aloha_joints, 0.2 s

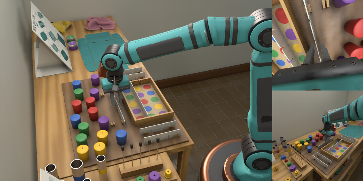R joints 6 7 104 0 69 63, 705 -64 46, 0 0 -100, 93 37 0, 22. Camera 538 885 827, 7 -80 -60, -100 -8 -1
[0.098, 0.118, 1.815, -0.003, 1.205, 1.093, 0.20]

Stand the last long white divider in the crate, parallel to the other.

[0.098, 0.120, 1.822, -0.003, 1.195, 1.093, 0.20]
